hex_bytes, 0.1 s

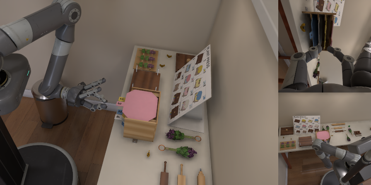R -103 894 788, 97 5 -22, 5 -100 -1, 16, tips 0 -21 176, 30 123 158, 0 18 178, -30 123 158. Base. Camera 1006, 6 71 70, 100 -9 0

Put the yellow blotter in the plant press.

800800800800800800E5980080080080080080080080080080080080089A80284D
